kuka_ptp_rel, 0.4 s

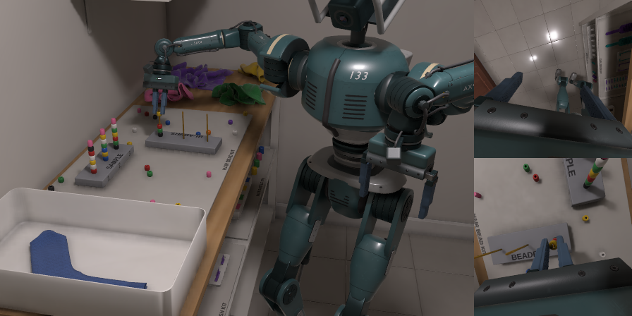R joints 87 130 -93 95 -68 75 -67, 171 -631 134, 34 17 -93, 47 -88 1, 16. L joints -29 131 34 103 124 -80 32, 428 311 278, 0 0 -100, 0 -100 0, 110. Torso joints 432. Base. Camera 1280 626 805, -69 -57 -46, -64 77 1

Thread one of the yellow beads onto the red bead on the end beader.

R: PTP_REL {A1 0.95, A2 -0.76, A3 -5.01, A4 -0.75, A5 -0.32, A6 -3.92, A7 -1.53}
R: GRIP(32.9)
